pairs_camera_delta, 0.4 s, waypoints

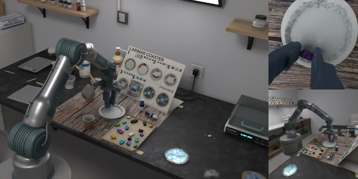R -153 93 1876, -4 86 50, -64 37 -68, 25. Base. Camera 1034, 5 -87 -49

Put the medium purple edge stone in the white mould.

position x=-5 y=+0 z=+1 rotation rx=-0.1 ry=+0.7 rz=+0.2 grip=-3 | base forward=+0 left=+1 turn_left=+0.0
